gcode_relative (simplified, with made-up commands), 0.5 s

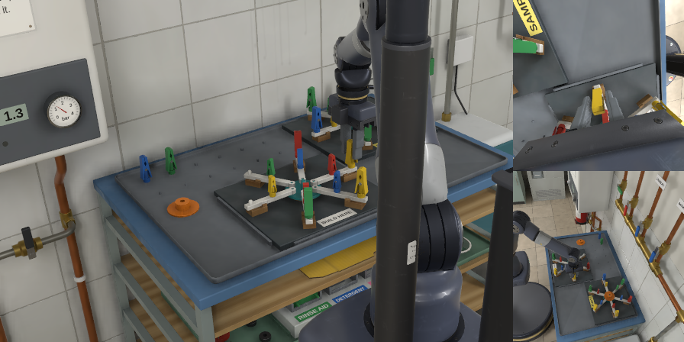R 485 -200 82, -1 2 -100, -100 -2 1, 27. Base. Camera -599 648 772, 77 -43 -47, -51 -86 -6

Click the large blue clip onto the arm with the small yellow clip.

G91 G1 X6.0 Y8.7 Z38.0
